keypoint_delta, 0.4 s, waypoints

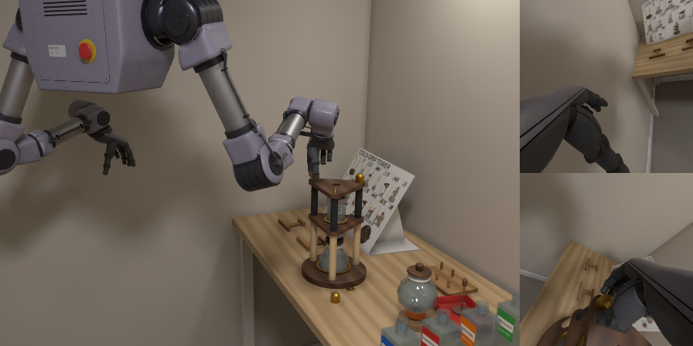R 159 405 1409, 1 100 -1, 0 1 100, 30, tips 15 25 124, 22 69 125, 5 70 125, -11 40 66, -27 38 59. L -470 416 1558, 1 100 0, -47 0 -88, 96, tips 15 12 123, 26 -105 124, 5 -106 125, -16 -106 122, -40 -102 103. Base. Camera 706, 0 27 96, 100 1 0

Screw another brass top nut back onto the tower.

R503499498530501527468500476t500505500i499493500m500494500r500500500l500500500 L500500500500500501500500501 B500500500
